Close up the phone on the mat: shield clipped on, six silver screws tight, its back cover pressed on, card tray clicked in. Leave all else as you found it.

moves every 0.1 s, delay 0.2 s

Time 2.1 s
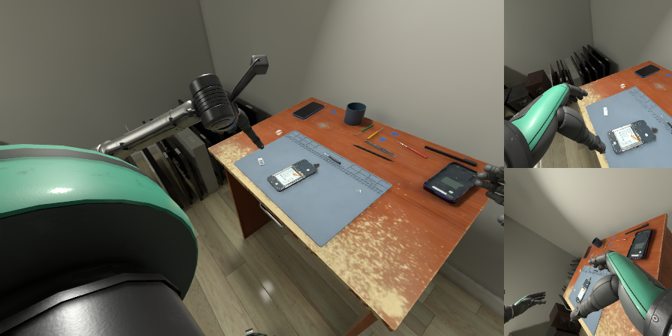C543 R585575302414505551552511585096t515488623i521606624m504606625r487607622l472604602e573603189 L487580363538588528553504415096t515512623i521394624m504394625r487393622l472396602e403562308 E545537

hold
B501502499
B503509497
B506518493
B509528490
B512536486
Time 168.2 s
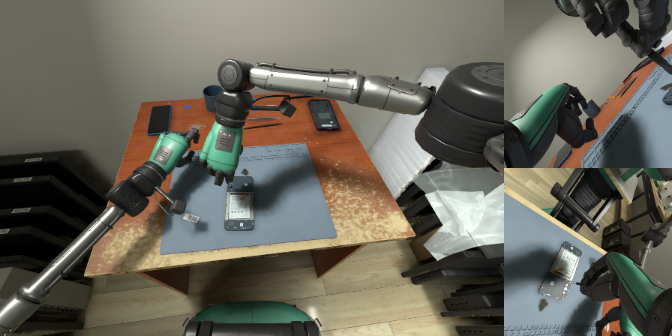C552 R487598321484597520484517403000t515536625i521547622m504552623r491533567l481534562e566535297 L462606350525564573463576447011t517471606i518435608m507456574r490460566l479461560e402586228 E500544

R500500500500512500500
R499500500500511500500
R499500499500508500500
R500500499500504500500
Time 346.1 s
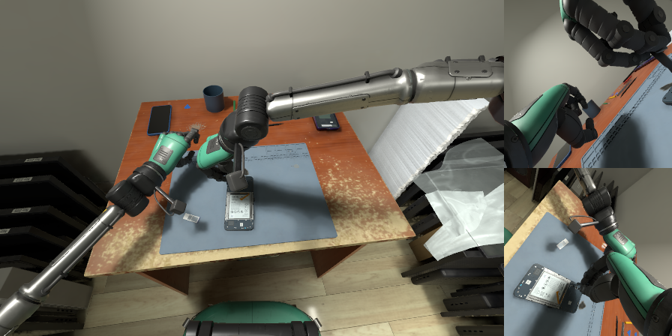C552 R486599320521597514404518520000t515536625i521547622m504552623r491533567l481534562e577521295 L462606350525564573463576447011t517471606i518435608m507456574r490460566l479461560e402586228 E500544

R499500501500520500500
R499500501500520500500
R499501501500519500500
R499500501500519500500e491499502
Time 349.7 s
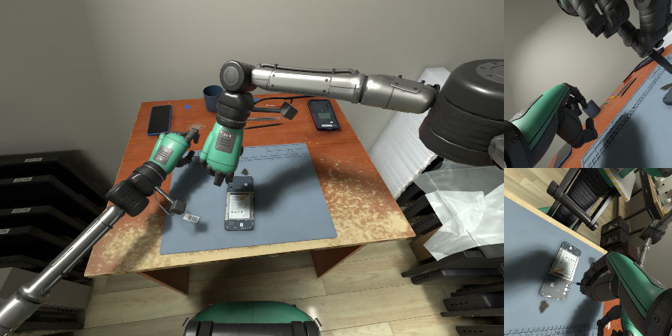C552 R487598321484597520485517403000t515536625i521547622m504552623r491533567l481534562e566534298 L462606350525564573463576447011t517471606i518435608m507456574r490460566l479461560e402586228 E500544

R500501500500507500500e504497500
R500501500500508500500
R500500500500507499500
R500500499500505500500
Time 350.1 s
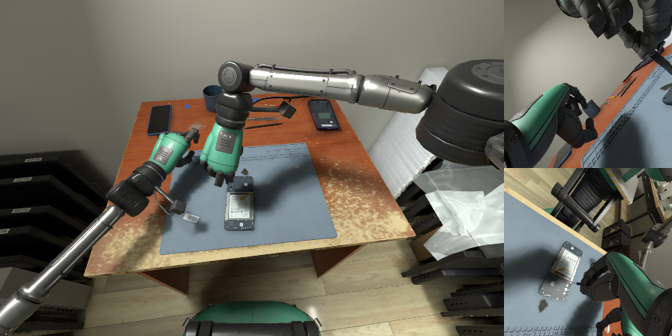C552 R487599321486597520477517404000t515536625i521547622m504552623r491533567l481534562e567534297 L462605350525564573463576447011t517471606i518435608m507456574r490460566l479461560e402586228 E500544

hold
R500500500
hold
hold
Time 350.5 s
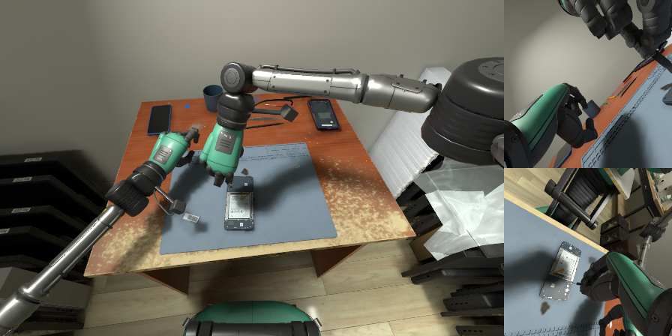C552 R487599321486597521474517405000t515536625i521547622m504552623r491533567l481534562e568534297 L462605350525564573463576447011t517471606i518435608m507456574r490460566l479461560e402586228 E500544

R500499500500502500500
R500499499500503500500
hold
R500500500501501500500
hold
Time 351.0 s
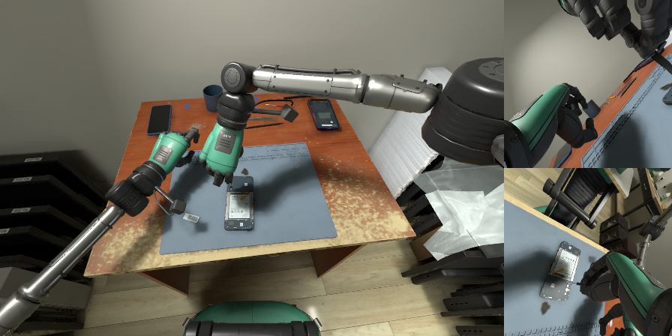C552 R487599321487597521472517406000t515536625i521547622m504552623r491533567l481534562e569534297 L462605350525564573463576447011t517471606i518435608m507456574r490460566l479461560e402586228 E500544

R500501500500501500500
hold
hold
hold
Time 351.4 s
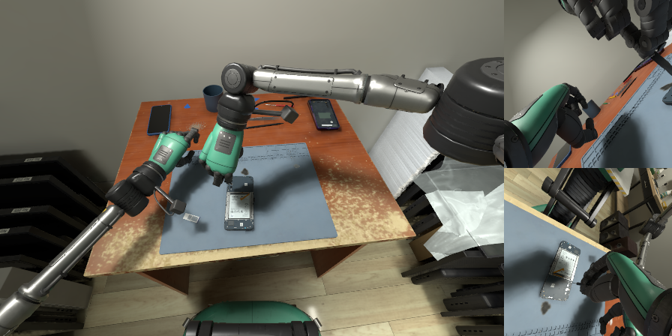C552 R487599321487597522471517406000t515536625i521547622m504552623r491533567l481534562e569534297 L462605350525564573463576447011t517471606i518435608m507456574r490460566l479461560e402586228 E500544

hold
R500499500
R500498500
R500498500500501500500
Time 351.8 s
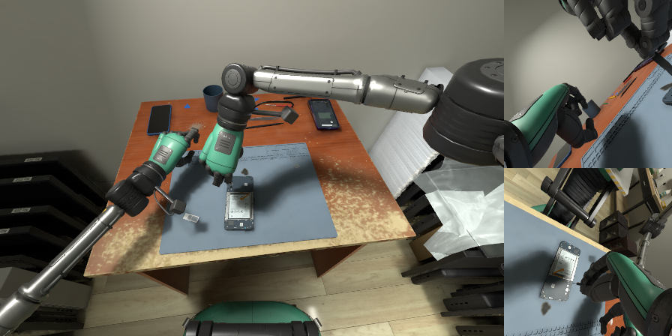C552 R487599321487597522471517406000t515536625i521547622m504552623r491533567l481534562e569534297 L462605350525564573463576447011t517471606i518435608m507456574r490460566l479461560e402586228 E500544

R500499499500503500500
hold
R500500500500502500500
R500501500
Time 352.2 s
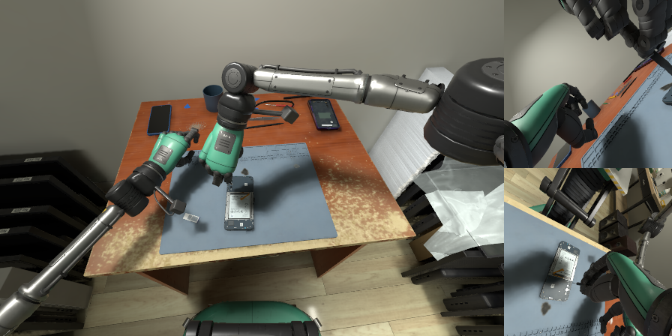C552 R487599321488597522469517407000t515536625i521547622m504552623r491533567l481534562e569534297 L462605350525564573463576447011t517471606i518435608m507456574r490460566l479461560e402586228 E500544

hold
hold
hold
hold
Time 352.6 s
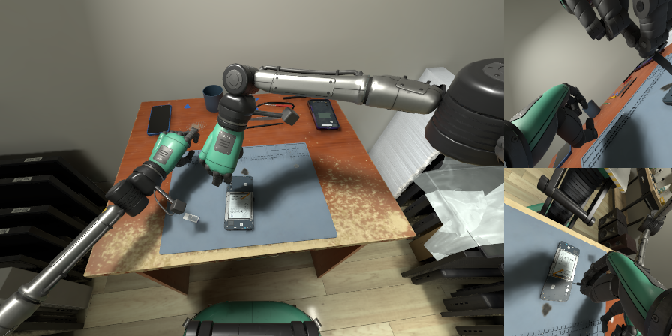C552 R487599321488597522468517407000t515536625i521547622m504552623r491533567l481534562e569534297 L462605350525564573463576447011t517471606i518435608m507456574r490460566l479461560e402586228 E500544

hold
hold
R500500500
R500500500500501500500
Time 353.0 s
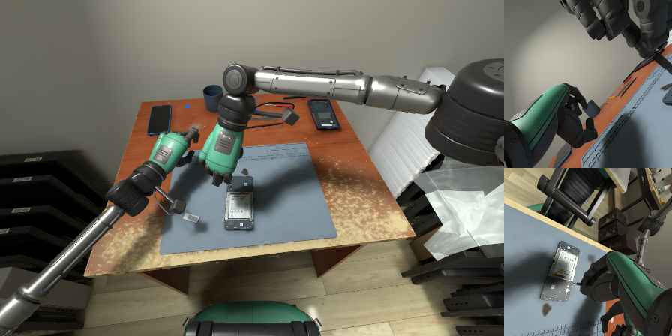C552 R487599321488597522468517407000t515536625i521547622m504552623r491533567l481534562e569534297 L462605350525564573463576447011t517471606i518435608m507456574r490460566l479461560e402586228 E500544

R500501500500502500500
R500501500500504500500
R500500499500506500500
R500500499500509500500
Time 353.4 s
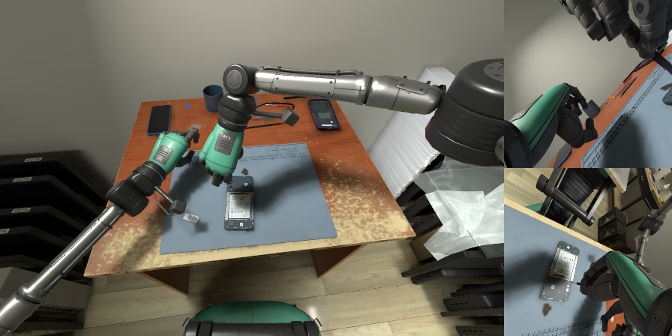C552 R487599321488597522466517408000t515536625i521547622m504552623r491533567l481534562e570534297 L462605350525564573463576447011t517471606i518435608m507456574r490460566l479461560e402586228 E500544

R499500499500513500500
R499500499500516500500e509495499
R499500499500517500500
R499500499500517500500
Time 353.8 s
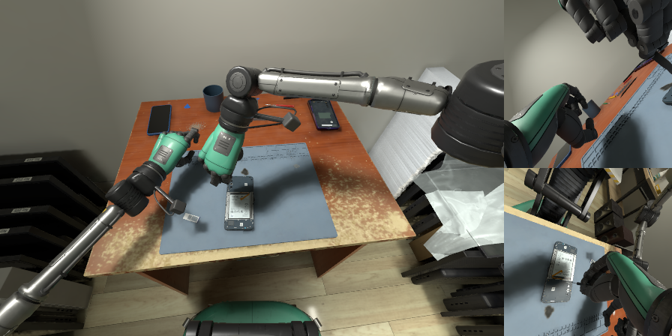C552 R487599321492597524453517414000t515536625i521547622m504552623r491533567l481534562e573533296 L462605350525564573463576447011t517471606i518435608m507456574r490460566l479461560e402586228 E500544

R499500499500517500500
R499500499500517500500
R499500500500517500500
R499500500500517500500e506493498
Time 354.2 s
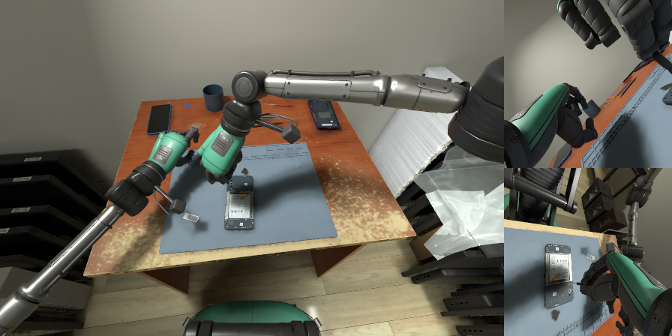C553 R487599320498597525434517427000t515536625i521547622m504552623r491533567l481534562e576531296 L462605350525564573463576447011t517471606i518435608m507456574r490460566l479461560e402586228 E500544

R499500499500517500500
R499499499500517500500
R499500499500515500500
R499499500500511501500
